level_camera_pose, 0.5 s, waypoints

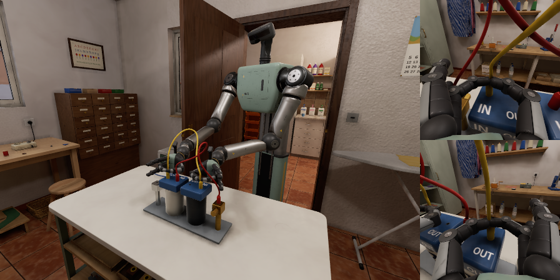R -170 319 719, -13 1 -99, -99 -6 13, 0, tips 0 -8 128, 23 77 146, 0 4 129, -23 78 145. L -29 319 646, -29 2 -96, -95 5 29, 0, tips 0 9 131, 23 -78 145, 0 -7 133, -23 -80 144. Base. Camera 521, 0 25 97, 100 -2 0
R458580430487501401401494513000t500500500i500500500m500500500r500500500 L493580412471502404405505529000t500500500i500500500m500500500r500500500 B500500500

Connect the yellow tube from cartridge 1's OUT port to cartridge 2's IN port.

R457579430487503401401495513000t500523479m500466465 L492579411471504404405505529000t500474475i500501500m500538457r500502502
